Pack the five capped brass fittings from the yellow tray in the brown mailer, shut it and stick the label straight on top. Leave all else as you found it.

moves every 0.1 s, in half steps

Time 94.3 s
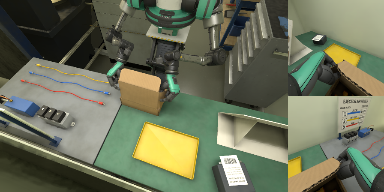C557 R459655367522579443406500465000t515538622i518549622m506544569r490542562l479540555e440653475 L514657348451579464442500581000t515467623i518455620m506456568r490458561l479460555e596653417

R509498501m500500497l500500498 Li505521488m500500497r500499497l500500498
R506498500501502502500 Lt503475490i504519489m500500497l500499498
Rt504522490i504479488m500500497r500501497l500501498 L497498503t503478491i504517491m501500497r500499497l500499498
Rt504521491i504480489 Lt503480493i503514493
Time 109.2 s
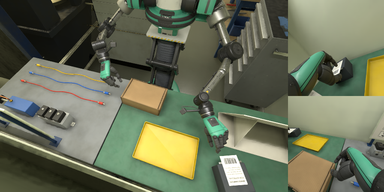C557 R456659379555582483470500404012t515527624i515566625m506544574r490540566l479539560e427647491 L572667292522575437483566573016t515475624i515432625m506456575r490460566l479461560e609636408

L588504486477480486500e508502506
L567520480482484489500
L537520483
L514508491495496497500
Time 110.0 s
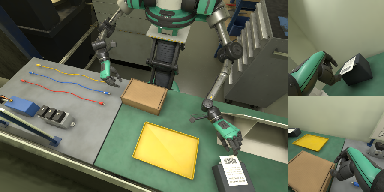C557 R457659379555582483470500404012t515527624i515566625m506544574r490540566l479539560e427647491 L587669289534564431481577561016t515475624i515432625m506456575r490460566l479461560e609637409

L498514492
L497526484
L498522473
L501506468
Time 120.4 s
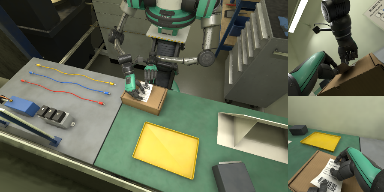C557 R489673367555582483470500404010t518530624i515566625m506544574r490540566l479539560e443656478 L496669383492550414510586550000t516456624i516447625m507455562r490457556l478458551e586658422

Rt494496501 Lt498512502i499494501
Rt494495501 Lt498516501
Lt497517501i498494500
Rt494495500 Lt497508500i499494500
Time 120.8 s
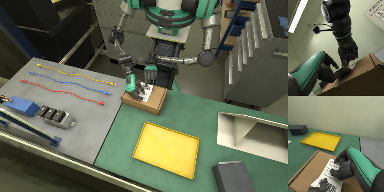C557 R489673367555582483470500404011t516528625i516566625m506544574r490540566l479539560e443656478 L496669383492550414509586550007t515471625i516442626m507455562r490457556l478458551e586658422

Lt499496500i499494500
Rt494496500i499501500 Lt500486499i499492501
Lt500488499i499491501
Li499491501
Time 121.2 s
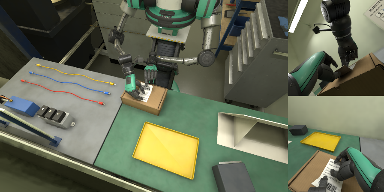C557 R489673367555582482470499404012t515527624i515566625m506544574r490540566l479539560e443656478 L496669382492550414509586550007t515466625i515434626m507455562r490457556l478458551e586658422

Rt495496500 Lt499493499i498491500
Lt500493499i499491500
Lt500492498i499491499
Li499490499
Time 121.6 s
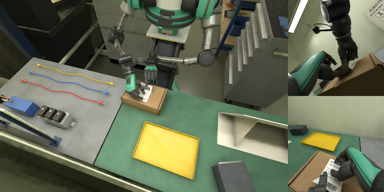C557 R489673367555582482470499404013t515527624i515566625m506544574r490540566l479539560e443656478 L496669383492550414510586550009t515463625i513422626m507455562r490457556l478458551e586658422

L502498506
L509500522
L516504539
L525500549
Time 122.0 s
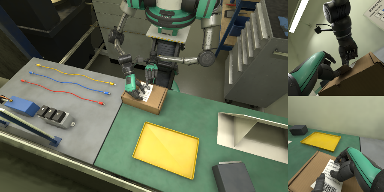C557 R489673367555582483470500404017t515523625i515566625m506544574r490540566l479539560e443656478 L497670386492550414510586550013t516463625i513415625m507455562r490457556l478458551e587659423

Rt499505499i500497499 L535492546502502499500e534512521
Rt500512498i501492498m500500498r500500498l500500498 L553470522506506498500e563498508
Rt501518496i502489497m500500497r500500497l501500497 L570450495510508499500e587476490
Rt501516496i502489497m500500497r500500497 L577442472514510498500e600456478
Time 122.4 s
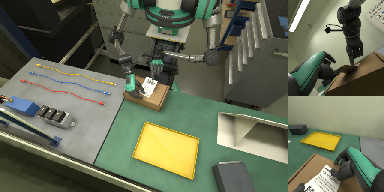C557 R489674368555582483470500404004t517532623i516559623m506544572r490540564l479539558e443656478 L507665391489554416512584552008t516458624i513415625m507455562r490457556l478458551e599658424

R499502498t498495502i499508502m500500502r500500502l500500502 L576446460514512498500e602444477
R499482498m500500502r500500502l500500502 L572456447514512498500t500499500e600434480
R497466505t498487503m500500502 L569462437515512500500e598424487
R492470523t499494501m500500501r500500501l500500501 L565466432515512500500e594416494
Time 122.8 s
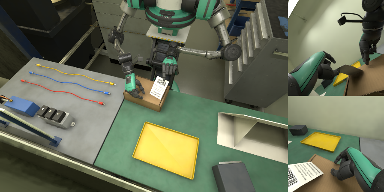C557 R489671367555582483470500404012t515528625i515565625m507544573r490540565l479539559e442656477 L521656381483562424518578560006t515456624i513415625m507455562r490457556l478458551e619645420

R489492541t500499500 L564468430514512498500e590408502
R492518534 L564470430514512498500e585404510
R496532514 L566468430515510500500
R499526502 L566470428515510500500
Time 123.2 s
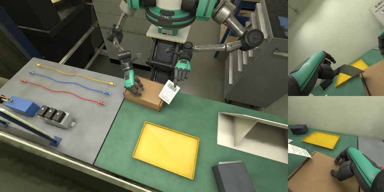C557 R487673373555582483470500405013t515527625i515566625m507544574r490540566l479539560e440657483 L534650367478570432524572566006t515456624i513415625m507455562r490457556l478458551e637626422

R500508500 L561472431514510498500
R500488500t500501500 L539480457508508500500
R504472501 L516490483
R531472505e503496489
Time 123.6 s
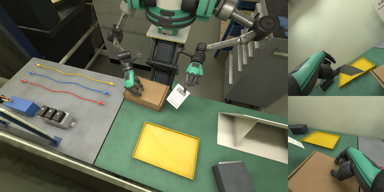C557 R487671373555582483470500404013t515527625i515566625m507544574r490540566l479539560e440657483 L543646358474574438528567569006t515456624i513415625m507455562r490457556l478458551e644614427

R554492513
R547516511
R523532506
R502526501
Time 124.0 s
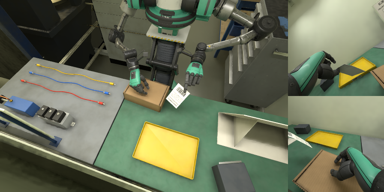C557 R495673375555582483470500404013t515527625i515566625m507544574r490540566l479539560e443658482 L543646358474574438528567569006t515456624i513415625m507455562r490457556l478458551e644614427

R498508499
R498486501
R497470503
R491472524
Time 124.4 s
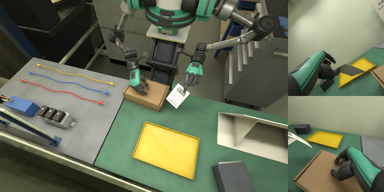C557 R495671375555582483470500404012t515528625i515566625m507544574r490540566l479539560e442658482 L543646358474574438528567569006t515456624i513415625m507455562r490457556l478458551e644614427

R484494543
R486518538
R495530516
R498526501
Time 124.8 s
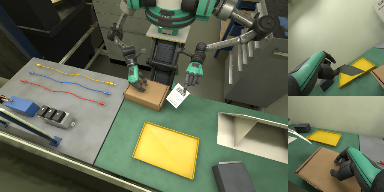C557 R492673381555582483470500405012t515528625i515566625m507544574r490540566l479539560e440658488 L543646358474574438528567569006t515456624i513415625m507455562r490457556l478458551e644614427

R501508498
R500476500
R496448501
R480426510
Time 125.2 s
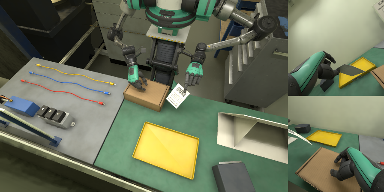C557 R492669381555582483470500404012t515527625i515566625m507544574r490540566l479539560e439657487 L543646358474574438528567569006t515456624i513415625m507455562r490457556l478458551e644614427

R461424524
R444426536
R432430544
R424432546
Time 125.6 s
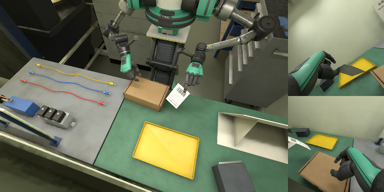C557 R482654388555582482470500405013t515527625i515566625m507544574r490540566l479539560e432652491 L543646358474574438528567569006t515456624i513415625m507455562r490457556l478458551e644614427

R424432546
R424432546
R430436544
R454458529
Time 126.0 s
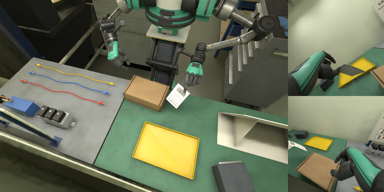C557 R467641397555582482470499405013t515528625i515566625m507544574r490540566l479539560e423644499 L543646358474574438528567569006t515456624i513415625m507455562r490457556l478458551e644614427

hold
hold
hold
R500500500
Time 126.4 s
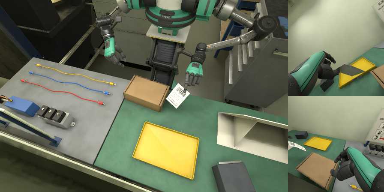C557 R465639398555582483470500404013t515528625i515566625m507544574r490540566l479539560e422643500 L543646358474574438528567569006t515456624i513415625m507455562r490457556l478458551e644614427

hold
R513506496500500506500
R549522481502498520500
R582536467503498530500
